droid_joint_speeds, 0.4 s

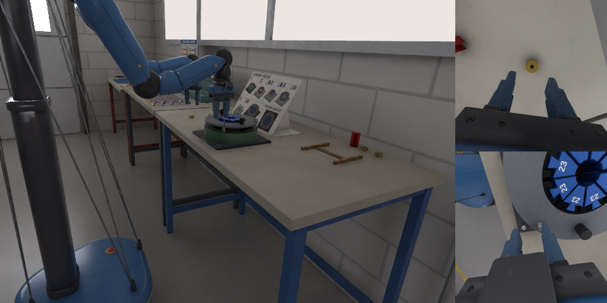R joints -10 22 90 0 -112 -85, 553 -131 130, 0 0 -100, 100 8 0, 35. L joints 15 30 70 0 -100 36, 595 355 92, 0 0 -100, -78 62 0, 48. Torso joints 805. Base. Camera 59 -1209 402, 42 84 -34, 90 -43 4

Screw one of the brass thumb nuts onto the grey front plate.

[0.00, 0.00, 0.00, 0.00, 0.00, 0.00, 0.63, 0.00, -0.01, -0.34, 0.00, 0.35, 0.00, 0.49, 0.000, 0.000, 0.000, 0.000]
